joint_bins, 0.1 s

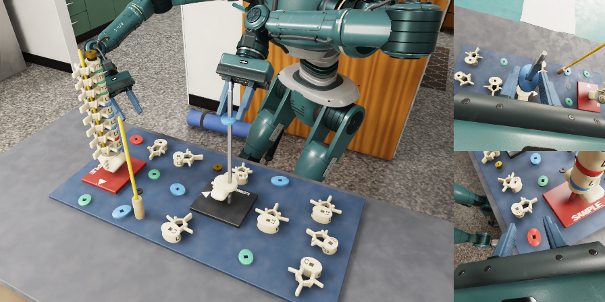R joints 82 39 -103 61 -37 68 -96, 547 -173 116, -12 71 -69, 99 16 0, 48. L joints 114 47 -109 129 -122 94 108, 469 226 289, 64 33 -69, 46 -89 -1, 33. Torso joints 383. Base. Camera 862 756 701, -46 -64 -61, -81 59 0

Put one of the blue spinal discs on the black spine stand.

128 128 128 128 128 128 128 110 118 127 122 128 115 124 135 58 128 128 128 128
